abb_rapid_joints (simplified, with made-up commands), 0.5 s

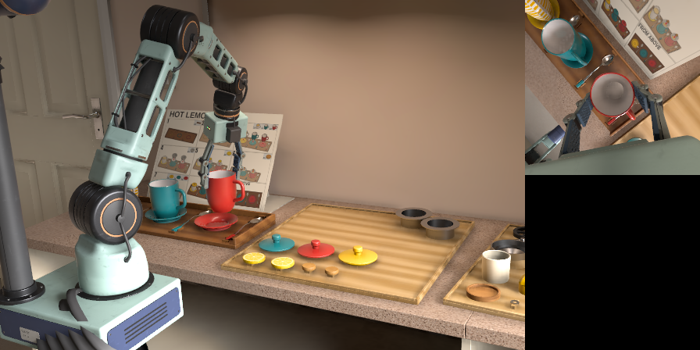R joints 21 26 32 96 1 52 -57, 562 107 945, 13 27 -95, 90 -44 -1, 82. Torso joints 259. Base. Camera -829 -866 1411, 82 50 -27, 50 -86 -6
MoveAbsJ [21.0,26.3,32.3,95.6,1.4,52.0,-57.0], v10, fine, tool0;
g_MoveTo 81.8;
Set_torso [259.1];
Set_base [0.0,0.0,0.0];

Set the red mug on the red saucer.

MoveAbsJ [20.3,26.2,32.3,101.5,1.4,46.0,-56.4], v80, fine, tool0;
g_MoveTo 76.2;
Set_base [0.0,0.1,0.0];
